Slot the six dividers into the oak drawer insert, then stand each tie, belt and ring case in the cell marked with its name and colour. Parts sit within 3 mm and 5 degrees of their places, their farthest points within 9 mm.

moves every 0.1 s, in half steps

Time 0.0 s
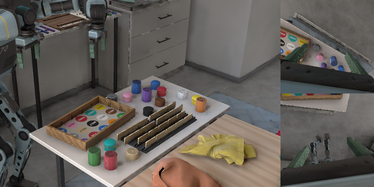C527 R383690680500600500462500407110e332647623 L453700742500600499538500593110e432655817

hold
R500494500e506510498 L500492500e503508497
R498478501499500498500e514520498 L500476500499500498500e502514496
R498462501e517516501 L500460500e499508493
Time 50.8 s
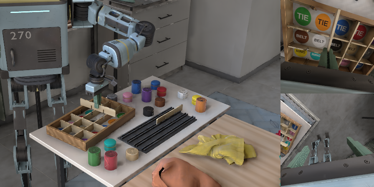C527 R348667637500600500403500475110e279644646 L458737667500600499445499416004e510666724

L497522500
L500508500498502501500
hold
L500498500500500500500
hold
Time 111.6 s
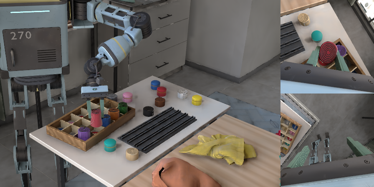C527 R348667637500600500403500475110e279645646 L459727631510581443402499482041e505651710

L482536547
L493536519
hold
L500504500
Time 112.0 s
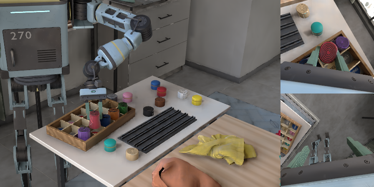C527 R348667637500600500403500475110e279645646 L457732635510581443402499482041e506655711

hold
hold
L500504500
L499518498
L499532498
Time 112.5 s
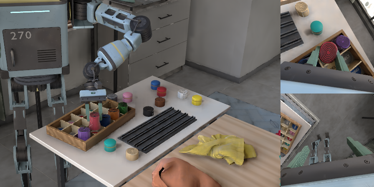C527 R348667637500600500403500475110e279645646 L457735635510582443402499482041e506656711

L500540500e491516489
L500540500
L500532500
L500520500
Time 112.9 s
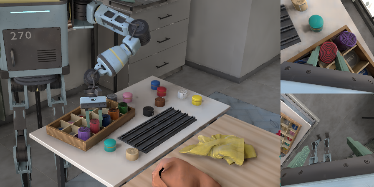C527 R348667637500600500403500475110e279645646 L457743635510582443402499482041e504659709

L500510500
L500504500500500500512
hold
hold
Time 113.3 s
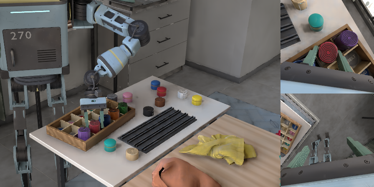C527 R348667637500600500403500475110e279645646 L457744635510582443402499482053e504660709

hold
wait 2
L500482500
L500460500
L500440500
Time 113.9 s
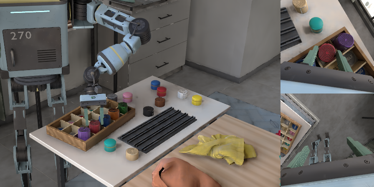C527 R348667637500600500403500475110e279645646 L457738635510581443402499482053e504658710

L505432496500498500515
L530454474500494500500
L558482451502490499500
L570504437502488499500
